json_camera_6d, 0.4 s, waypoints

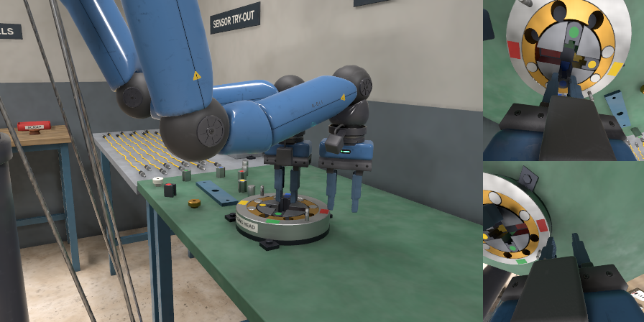R 197 82 772, 0 97 23, 95 7 -30, 34. L 100 76 880, 0 97 23, -95 -7 30, 22. Base. Camera 1188, 0 -97 -23
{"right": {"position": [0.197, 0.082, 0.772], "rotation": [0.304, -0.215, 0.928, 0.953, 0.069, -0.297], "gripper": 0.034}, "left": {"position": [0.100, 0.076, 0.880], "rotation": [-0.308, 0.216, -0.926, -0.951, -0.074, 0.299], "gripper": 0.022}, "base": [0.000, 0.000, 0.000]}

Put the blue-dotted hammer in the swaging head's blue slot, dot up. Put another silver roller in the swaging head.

{"right": {"position": [0.197, 0.082, 0.772], "rotation": [0.305, -0.215, 0.928, 0.952, 0.070, -0.297], "gripper": 0.034}, "left": {"position": [0.100, 0.076, 0.880], "rotation": [-0.308, 0.216, -0.927, -0.951, -0.074, 0.299], "gripper": 0.032}, "base": [0.000, 0.000, 0.000]}
